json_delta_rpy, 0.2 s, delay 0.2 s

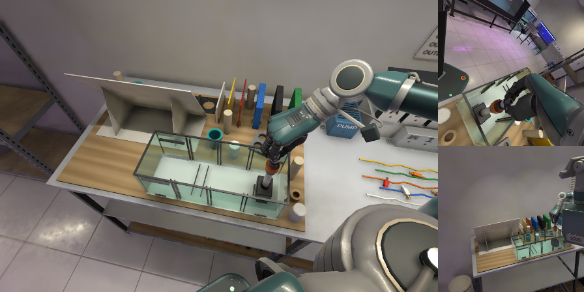R 310 -307 245, 6 7 -100, 17 98 8, 8, tips 15 34 124, 24 56 125, 7 59 125, -10 43 56, -22 42 51. Base. Head -28 54. Camera 115 -40 699, 51 -27 -81, -47 -88 0

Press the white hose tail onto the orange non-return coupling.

{"arm": {"position": {"x": 0.3, "y": -0.4, "z": -5.5}, "grip": 0.00}}
